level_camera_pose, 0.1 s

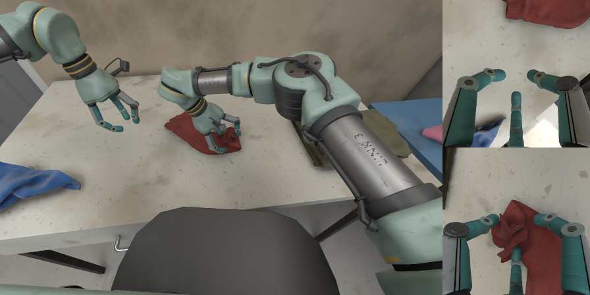R 20 451 416, 53 84 6, -84 54 -10, 66, tips 0 -38 146, 33 19 146, -40 23 146. L -270 364 403, 25 97 -1, 96 -26 -6, 39, tips 0 28 146, 24 -14 147, -24 -14 146. Base. Head 3 50. Camera 1261, 0 77 64, 100 0 0
R505613354553584506416554490066t500500500i500500500m500500500 L432591351525597499596474494039t500500500i500500500m500500500 B500500500 E500500

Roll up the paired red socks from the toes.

R503613354547588505413548490065m502500501 Li500499500
